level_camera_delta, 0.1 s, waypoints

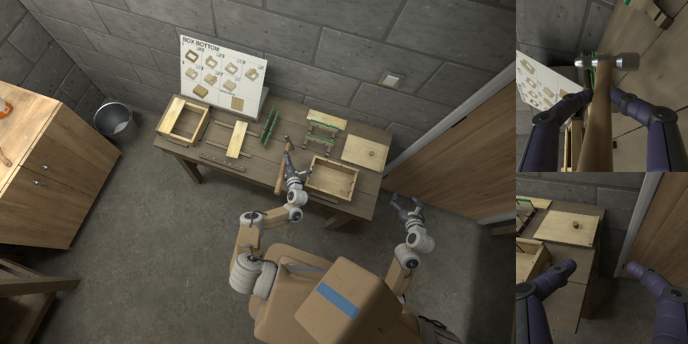R 592 1179 276, 17 57 80, 98 0 -21, 59, tips 0 -38 146, 0 38 147. L 124 1280 507, -13 31 94, 34 91 -25, 16, tips 0 16 145, 0 -16 146. Base. Camera 1385, -1 95 31, 100 1 0

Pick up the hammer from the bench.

R501499500500500500499t500500500i500500500 L494476502509521510484t500474486i500537478 B500500500
